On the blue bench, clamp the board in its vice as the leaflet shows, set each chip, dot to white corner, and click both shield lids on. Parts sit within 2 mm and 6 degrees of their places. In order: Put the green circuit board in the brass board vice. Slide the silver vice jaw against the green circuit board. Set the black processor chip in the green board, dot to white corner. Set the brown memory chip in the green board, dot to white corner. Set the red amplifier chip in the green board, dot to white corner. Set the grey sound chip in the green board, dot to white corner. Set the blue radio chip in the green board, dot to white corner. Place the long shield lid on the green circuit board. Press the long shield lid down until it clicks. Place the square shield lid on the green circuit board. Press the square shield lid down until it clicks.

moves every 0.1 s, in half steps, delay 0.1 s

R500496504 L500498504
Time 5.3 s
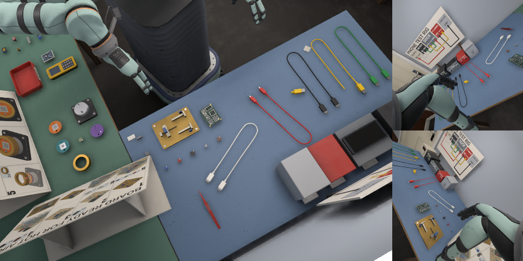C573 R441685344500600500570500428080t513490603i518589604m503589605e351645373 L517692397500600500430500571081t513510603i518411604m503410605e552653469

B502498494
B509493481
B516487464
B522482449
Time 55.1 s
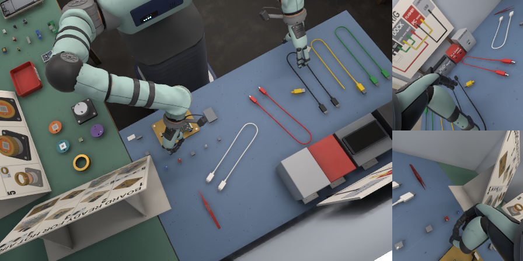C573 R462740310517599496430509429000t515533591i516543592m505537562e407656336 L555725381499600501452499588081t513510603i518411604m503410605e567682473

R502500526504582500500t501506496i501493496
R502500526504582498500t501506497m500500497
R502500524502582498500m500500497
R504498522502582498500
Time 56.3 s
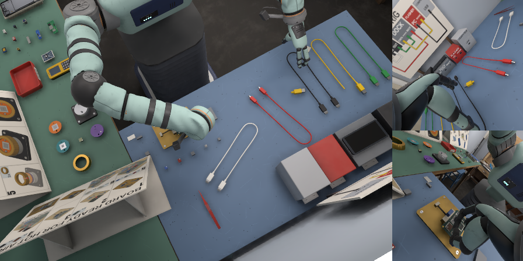C573 R466741324498598482447515583000t515534590i519541591m505537554e415671331 L555725381499600501453499588081t513510603i518411604m503410605e567682473

R498514504502510498500
R496516502
R496514500
R498508500
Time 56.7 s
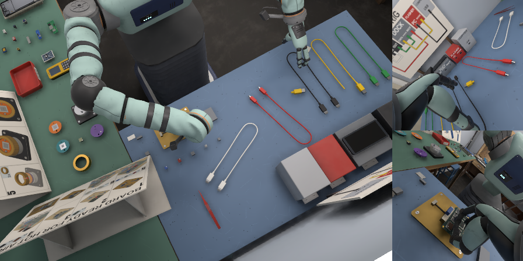C573 R466744325498598483453514587000t515534590i519541591m505538553e414674330 L555725381499600501452499588081t513510603i518411604m503410605e567682473

R498506500
hold
R496500500
R494498499
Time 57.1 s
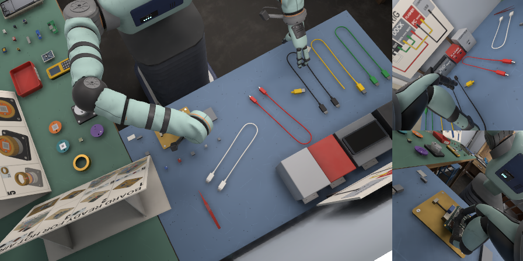C573 R466746325498598483453514587000t515534590i519541591m505538553e414675330 L555725381499600501453499588081t513510603i518411604m503410605e567682473

R492498499
R492498499
hold
R494498501
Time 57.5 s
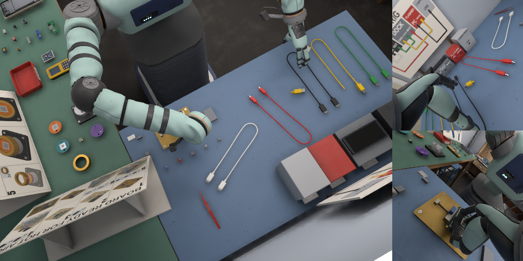C573 R465746324498598483452514587000t515534590i519541591m505538553e413675329 L555725381499600501453499588081t513510603i518411604m503410605e567682473

R494498499
R494498499
hold
hold
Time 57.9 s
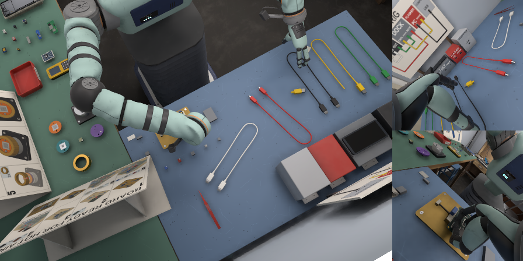C573 R465746324498598483452514587000t515534590i519541591m505538553e413675329 L555725381499600501453499588081t513510603i518411604m503410605e567682473

hold
R496492502
R496488502
R498484500
R498480500
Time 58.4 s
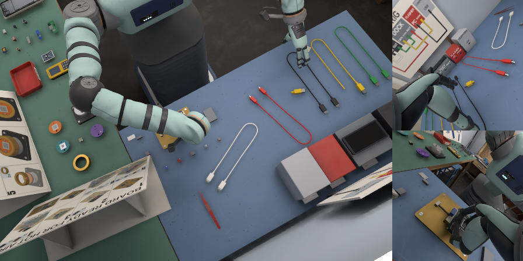C573 R464745324498598483452514587000t515534590i519541591m505538553e413675329 L555725381499600501453499588081t513510603i518411604m503410605e567682473

R500480502503502506500
R502482502505502512500
R502488500505500514500
R502494500505500514500
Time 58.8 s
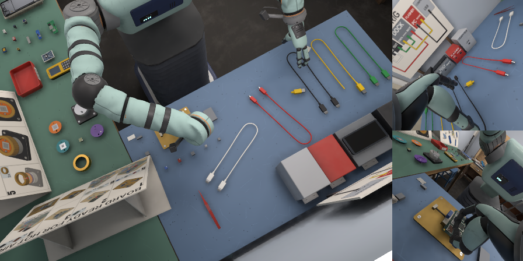C573 R465741324492599485453509588000t515534590i519541591m505538553e415673330 L555725381499600501452499588081t513510603i518411604m503410605e567682473

R502498502
R498498502
R496496502500500500500
hold
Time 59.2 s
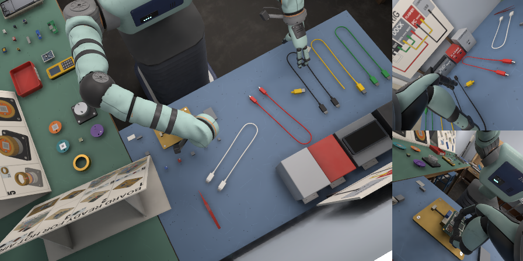C573 R465741324487598487452505588000t515534590i519541591m505538553e419674332 L555725381499600501453499588081t513510603i518411604m503410605e567682473

hold
R498498502497500494500
R499500506495500486500
R499502506493498485500
